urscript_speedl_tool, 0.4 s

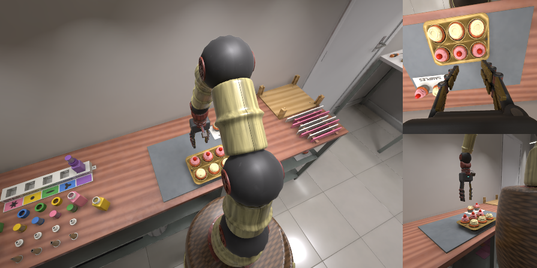R -6 838 567, 0 100 0, -95 0 -32, 60. Camera 1044, 0 80 59, 100 0 0

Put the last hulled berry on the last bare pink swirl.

halt
